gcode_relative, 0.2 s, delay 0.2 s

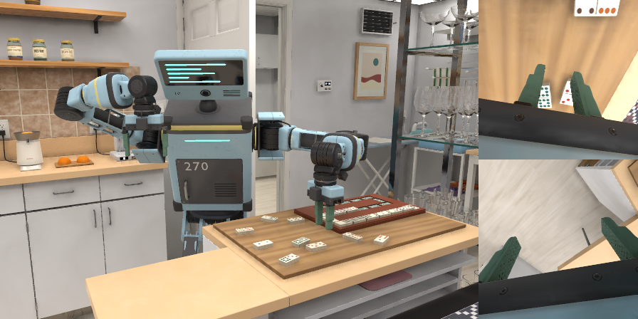R 396 -173 263, 0 0 -100, 0 100 0, 110. L 515 379 70, -1 0 -100, 89 46 -1, 36. Base. Camera 1624 155 470, -98 -2 -18, -2 100 -1

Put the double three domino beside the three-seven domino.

T2 G91 G1 X14.4 Y-9.3 Z-7.3 A0.1 B0.0 C-0.4 S35.8
